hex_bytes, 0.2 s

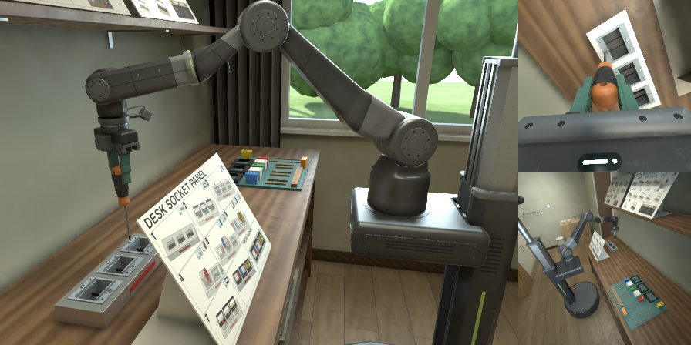R -341 314 899, 0 100 0, 81 0 -58, 31. Base. Camera 541, 0 32 95, 100 0 0

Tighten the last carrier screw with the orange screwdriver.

7FC8127FD8087F6245CE1800800800
